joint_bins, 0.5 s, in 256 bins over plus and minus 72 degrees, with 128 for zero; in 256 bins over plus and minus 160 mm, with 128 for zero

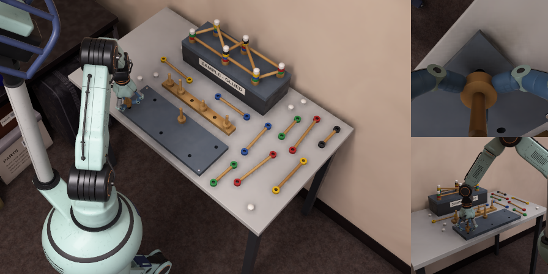R joints -42 41 101 -9 33 32, 364 346 47, 1 0 -100, 96 29 1, 28, tips 0 -23 132, 19 11 132, -18 11 132. Torso joints 288. Base. Camera -245 -716 1576, 39 39 -83, 70 -71 -1

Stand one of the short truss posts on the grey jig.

128 129 127 129 129 127 23 128 128 128 128 128 128 128 128 128 128 128 128 128
